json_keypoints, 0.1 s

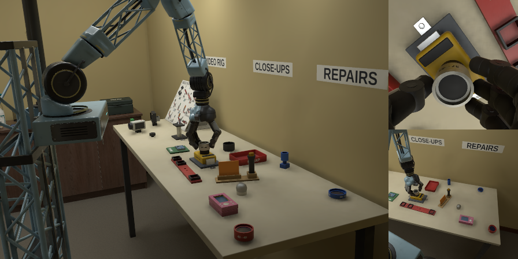R 575 311 92, -1 0 -100, -88 47 0, 48, tips 0 -36 176, 30 28 178, 0 35 178, -30 28 178. Base. Camera 308 -1366 564, 13 96 -23, 99 -15 -6
{"arm": {"points": [575.4, 311.2, 212.5, 604.4, 295.0, 92.3, 544.9, 326.8, 92.6], "thumb": [0.0, -36.3, 176.4], "index": [30.3, 28.0, 178.2], "middle": [0.0, 34.6, 178.0], "ring": [-30.3, 28.3, 178.3]}, "base": [0.0, 0.0, 0.000]}

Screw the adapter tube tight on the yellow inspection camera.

{"arm": {"points": [575.2, 310.1, 212.1, 589.5, 290.1, 92.1, 559.3, 330.2, 92.2], "thumb": [0.0, -24.9, 173.9], "index": [30.3, 25.5, 177.1], "middle": [0.0, 27.0, 177.1], "ring": [-30.3, 25.9, 177.2]}, "base": [-0.1, 0.0, 0.000]}
